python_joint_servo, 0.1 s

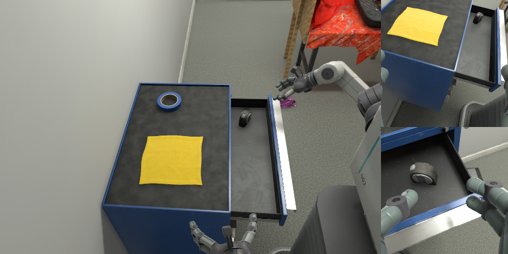R joints -41 6 73 128 -112 66 -118, 233 -613 1036, 70 -25 -67, -33 -94 0, 55, tips 0 -40 145, 12 32 147, -12 33 147. L joints 29 18 -4 132 80 -99 75, 467 96 1228, 18 -85 -50, -97 -23 6, 126, tips 0 75 145, 12 -74 147, -12 -74 147. Torso joints 347. Camera 481 412 1935, 10 -66 -74, -99 -9 -5
right.servo_j([-0.715, 0.108, 1.265, 2.226, -1.959, 1.160, -2.064])
right.gripper.move(0.055)
right.move_thumb(0.000, -0.040, 0.145)
right.move_index(0.012, 0.032, 0.147)
right.move_middle(-0.012, 0.033, 0.147)
left.servo_j([0.513, 0.316, -0.066, 2.306, 1.400, -1.732, 1.312])
left.gripper.move(0.126)
left.move_thumb(0.000, 0.075, 0.145)
left.move_index(0.012, -0.074, 0.147)
left.move_middle(-0.012, -0.074, 0.147)
torso.move(0.347)

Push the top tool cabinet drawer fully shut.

right.servo_j([-0.767, 0.041, 1.330, 2.123, -1.747, 1.166, -2.346])
right.gripper.move(0.039)
right.move_thumb(0.000, -0.027, 0.145)
right.move_index(0.012, 0.027, 0.147)
right.move_middle(-0.012, 0.028, 0.147)
left.servo_j([0.511, 0.316, -0.067, 2.305, 1.398, -1.731, 1.310])
